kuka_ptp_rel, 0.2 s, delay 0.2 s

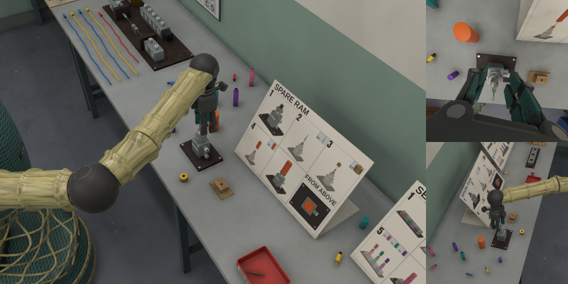R joints 112 27 79 83 110 92 -137, 826 -54 144, 0 0 -100, 19 -98 0, 44. Torso joints 407. Base. Camera 702 -1033 1130, 10 67 -74, 99 -15 0

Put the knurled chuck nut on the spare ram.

PTP_REL {A1 0.97, A2 -0.39, A3 0.43, A4 -1.08, A5 0.78, A6 1.22, A7 -0.47}
